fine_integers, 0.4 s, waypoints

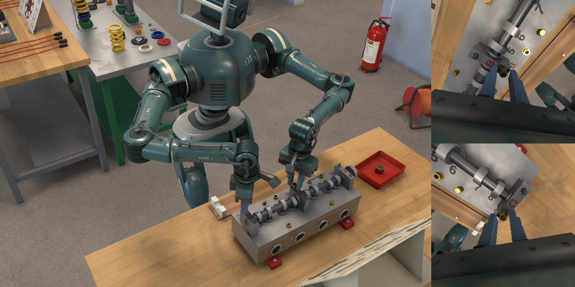R 493 -186 180, 0 0 -100, 77 -64 0, 22. L 493 2 179, 0 0 -100, -94 -34 0, 22. Base. Camera 1218 -687 1162, -67 37 -64, 50 87 -2
49317,-18555,17950,-28416,-13332,40,2204,49316,246,17949,-25723,18014,48,2205,0,0,0

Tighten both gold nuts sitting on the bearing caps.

49305,-18549,17951,-20034,-24170,54,2204,49319,234,17962,-30949,5347,47,2204,2,1,0
